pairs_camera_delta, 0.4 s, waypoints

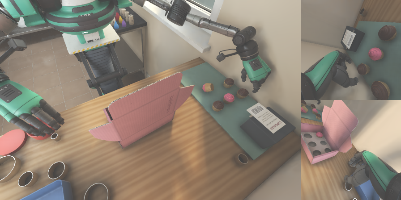R -283 55 390, 11 64 76, 86 31 -39, 40, tips 15 19 124, 21 74 126, 4 74 125, -13 75 122, -28 77 109. L 448 -68 612, 40 44 81, -27 -78 56, 35, tips 15 -13 124, 15 -82 125, 6 -43 74, -10 -40 66, -22 -39 59. Base. Camera 1397, 0 -59 -81

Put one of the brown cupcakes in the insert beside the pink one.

R: position x=+0 y=+0 z=+0 thumb thumb_x=+0 thumb_y=+0 thumb_z=+0 index index_x=+0 index_y=-1 index_z=-1 middle middle_x=+0 middle_y=+0 middle_z=+0 ring ring_x=+0 ring_y=+0 ring_z=+0 little little_x=+0 little_y=+0 little_z=+0 | L: position x=+3 y=+33 z=+43 rotation rx=+0.0 ry=+0.1 rz=+0.0 grip=+2 thumb thumb_x=+0 thumb_y=+2 thumb_z=+0 index index_x=-1 index_y=+0 index_z=+0 middle middle_x=+0 middle_y=+0 middle_z=+0 ring ring_x=+0 ring_y=+0 ring_z=+0 little little_x=+0 little_y=+0 little_z=+0 | base forward=+0 left=+0 turn_left=+0.0
